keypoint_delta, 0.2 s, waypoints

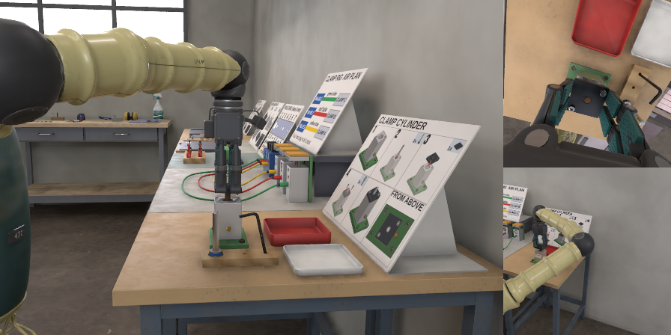R -49 185 940, 0 100 0, 12 0 -99, 55. Camera 315, 0 16 99, 100 -1 0

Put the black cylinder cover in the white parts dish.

R500484500502500490499500509
